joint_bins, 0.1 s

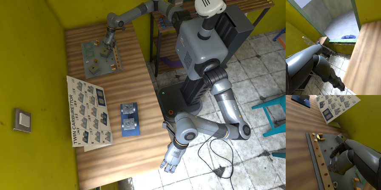R joints 10 75 -9 109 87 -59 -17, 548 -368 71, -1 0 -100, 79 62 0, 11, tips 17 26 123, 25 63 125, 6 44 75, -13 40 67. L joints -15 71 34 130 51 -103 65, 423 509 239, 1 0 -100, -64 -77 0, 96, tips 17 13 122, 29 -106 123, 6 -107 125, -18 -107 121. Torso joints 606. Base. Camera 523 502 1064, -8 -38 -92, -96 29 -3

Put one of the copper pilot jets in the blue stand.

124 128 129 130 127 130 128 15 127 121 130 128 135 130 128 128 128 128 128 129 128 128 128 128 128 128 128 255 128 128 128 128 128 128 128 128 128 128 128 128 128 128 128 128
